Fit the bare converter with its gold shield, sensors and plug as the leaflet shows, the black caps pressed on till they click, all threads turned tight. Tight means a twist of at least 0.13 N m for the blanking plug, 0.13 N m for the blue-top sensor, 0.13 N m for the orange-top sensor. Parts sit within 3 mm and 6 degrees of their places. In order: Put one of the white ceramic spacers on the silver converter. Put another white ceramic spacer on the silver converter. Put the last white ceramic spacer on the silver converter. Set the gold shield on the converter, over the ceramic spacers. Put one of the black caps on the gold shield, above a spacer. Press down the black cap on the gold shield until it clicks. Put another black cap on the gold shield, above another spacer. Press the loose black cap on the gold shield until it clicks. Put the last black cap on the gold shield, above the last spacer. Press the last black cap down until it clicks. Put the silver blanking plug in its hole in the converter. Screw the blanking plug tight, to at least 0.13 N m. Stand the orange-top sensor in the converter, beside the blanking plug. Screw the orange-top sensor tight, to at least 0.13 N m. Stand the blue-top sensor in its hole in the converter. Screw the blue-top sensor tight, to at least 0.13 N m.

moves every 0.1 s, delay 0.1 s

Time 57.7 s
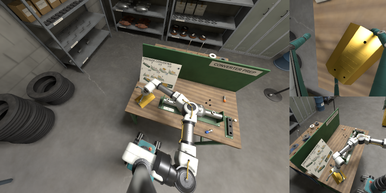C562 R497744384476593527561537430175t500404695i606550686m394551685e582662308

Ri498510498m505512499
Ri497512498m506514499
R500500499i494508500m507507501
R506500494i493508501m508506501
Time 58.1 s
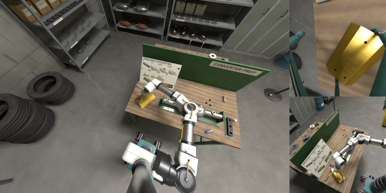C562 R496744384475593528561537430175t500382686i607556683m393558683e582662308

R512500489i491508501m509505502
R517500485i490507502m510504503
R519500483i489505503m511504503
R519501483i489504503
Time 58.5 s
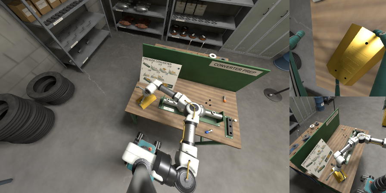C562 R500743381476593528561537430175t500382686i606561683m393560682e586662307

R518502483500500500500i488503504m513503504
R513503487497500497500i487502504m514502504
R508505492493500494500i486502504m515502504
R503508498489500490500i485501505m516502505
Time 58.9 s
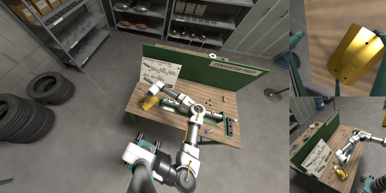C562 R506744376477594526562535429175t500382686i607561682m393560683e592661304

R499510501486499487500i484501505m517502505
R497511502485499486500i483501505
R497511503485500486500i482500505m518502505
R497509502487500488500i482500506m519502506
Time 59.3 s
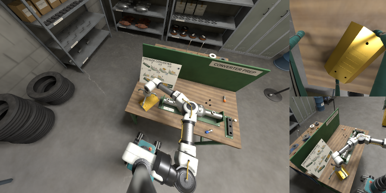C562 R507747375490599510565514426175t500382686i606561683m394560683e581660309

R497507502490500490500i481499506m520501506
R497505501493499493500m521501506
R497503500496499496500i480499506m522501506
R498502500498500498500t500501500i479498507m522500507
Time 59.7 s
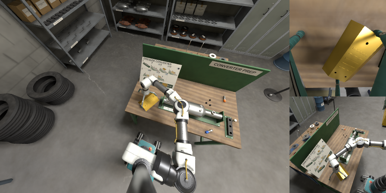C562 R507749375501600499566498425175t500381685i606561683m394560683e568661312

Ri478499507m523500507
Rt500503501i490501503m511501503
Rt500505503i497501501m503501501
Rt500505504i498501501m502501501
Ri498502501m501501501
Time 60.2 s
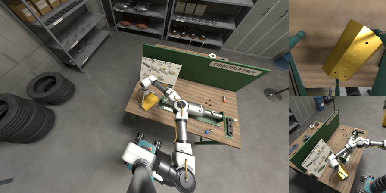C562 R507749376501600499566499425175t500383686i607560683m393560683e566661313

Rt500503502i499502500m501501500
Rt500505502m501501500
Rt500509506i499501500
Rt500508505m501501500
Rt500509505
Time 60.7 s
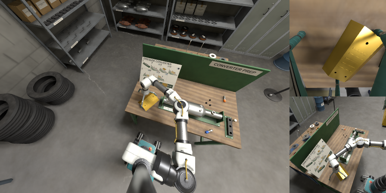C562 R507749376500600499566499425175t500383687i608561682m392561682e567661313

Rt500511506
Rt500510506
Rt500510506
Rt500512506
Rt500513507
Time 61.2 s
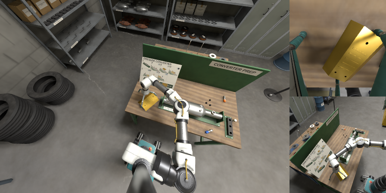C562 R507749376499600500566501425175t500385690i608561682m392561682e568661313

hold
Rt500513507
Rt500515507
Rt500516507
hold
Rt500515507
hold
hold
Rt500516507
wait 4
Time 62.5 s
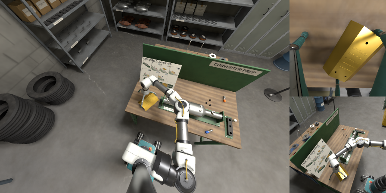C562 R506749376499600501566502425175t500388693i608561682m392561682e568661312

hold
Rt500515506i495498503m505498503
Rt500529510i479489511m521489511
Rt500546512i460478516m540478516
Rt500559512i443470518m557470518
Rt500552509i443474516m557474516
Rt500542506m557481514
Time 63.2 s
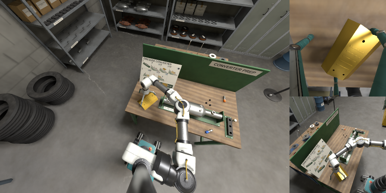C562 R506747377498600502566503425175t500409699i605547686m395547686e569660313

Rt500534504i443485513m557485513
Rm557486513
hold
hold
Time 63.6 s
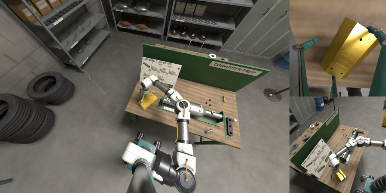C562 R506747378496600504566505425175t500423702i604541687m395540687e571660313

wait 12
R505513494
R505507494
R505500494
R505495495
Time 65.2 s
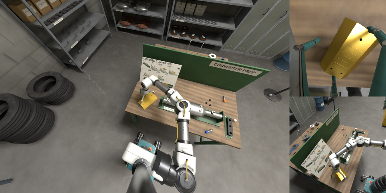C562 R506746377497600503566505425175t500429703i604541687m395540687e571660312

R504491496
R502489497
R500488498
hold
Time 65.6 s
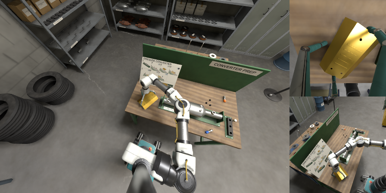C563 R507744375501600499566499425169t500452705i604541687m395540687e568658312

hold
hold
hold
hold
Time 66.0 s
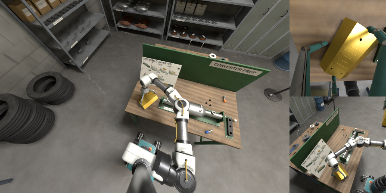C563 R507742375502600497566497425168t500452705i604540687m395540687e566657312

R499498499
hold
hold
hold
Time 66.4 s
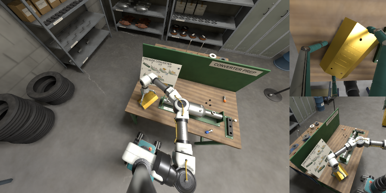C563 R507742375502600497566497425168t500452705i604540687m395540687e566657312

hold
hold
hold
R503487498500497500500
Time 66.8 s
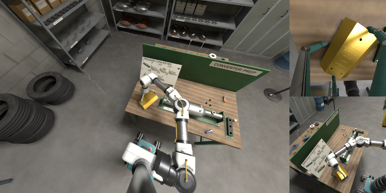C563 R507742375502600497566497425168t500452705i604540687m395540687e566657312

R507475496500493500500
R514462493500487500500
R520455490500482500500
R524451488500478500500
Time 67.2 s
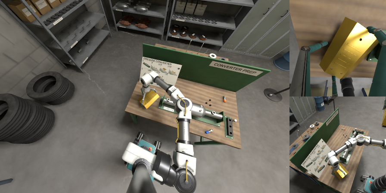C563 R510734374502600498572497431168t500452705i604540687m395540687e570653312

R527449487501476500500
R528450486501475500500
R530453486500475500500
R532458485500475500500
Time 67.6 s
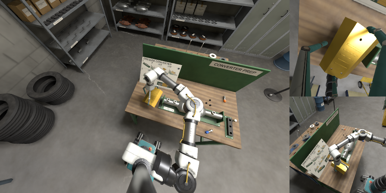C563 R519718370502600500588498453168t500452705i604540687m395540687e580644308

R535463484500475499500
R538470482500475499500
R542477481500476499500e537487479
R545485479500476499500
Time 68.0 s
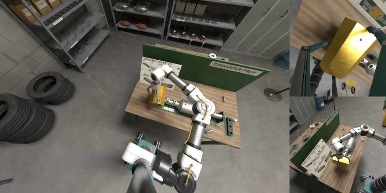C563 R531707365502600501598498480168t500452705i604540687m395540687e591638303

R548490478500476499500
R550494477500475499500
R552497477500475499500
R552498477500475499500
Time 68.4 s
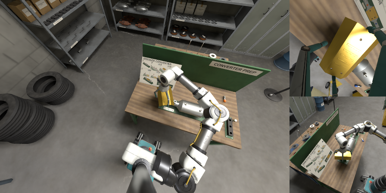C563 R547704358502600503600498508168t500452705i604540687m395540687e605635293

R553499477500475499500
R552498476500475499500
R553499476500475498500
R552498476500476498500
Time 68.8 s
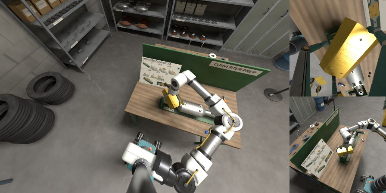C562 R564704350502600504593497536168t500452705i604540687m395540687e619637282

R552498476500476498500e532504458
R552498476500475498500e530505457
R553498477501475498500e528506456
R552499477501475498500e526506455
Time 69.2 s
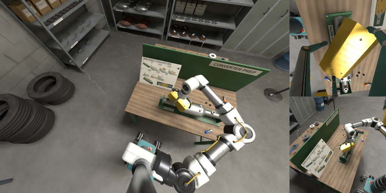C562 R581704343502600505580495560168t500452705i604540687m395540687e629639269

R553499477501475498500
R552498476500475498500
R552497476500476498500
R550498477500476498500
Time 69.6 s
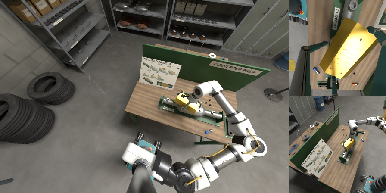C562 R599704336502600507560493580168t500452705i604540687m395540687e637641254

R547500479501477498500
R537505483501481498500
R525510488500485498500
R513514493500490498500
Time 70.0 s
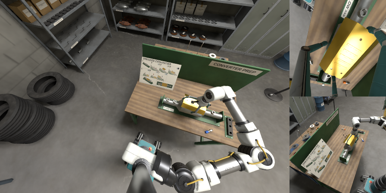C562 R614705330502600508538492592168t500452705i604540687m395540687e641644242

R505514497
R501511498
R500507499
R499504499
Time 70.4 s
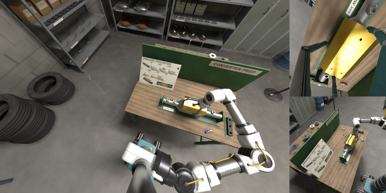C562 R616710328502600508532492594168t500452705i604540687m395540687e642646239

R499502499
R498501499
hold
hold
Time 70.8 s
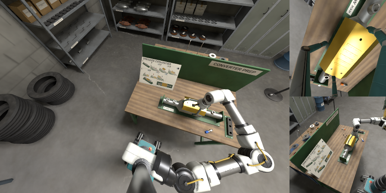C562 R616711328503600508532492594168t500452705i604540687m395540687e642647239

hold
hold
hold
hold
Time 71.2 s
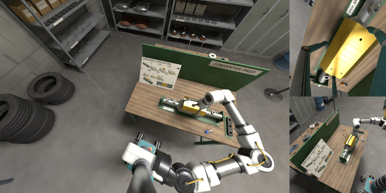C562 R616711328503600508532492594168t500452705i604540687m395540687e642647239

hold
hold
hold
hold
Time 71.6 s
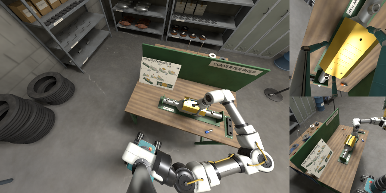C562 R616711328503600508532492594168t500452705i604540687m395540687e642647239

hold
hold
hold
hold
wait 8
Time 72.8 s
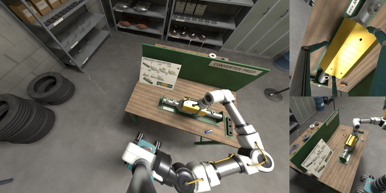C562 R616711328503600508532492594168t500452705i604540687m395540687e642647239

hold
R499500501498500501500
R499503503495500501500
R499505504493500502500
R499506505493500502500
R499506503494500501500
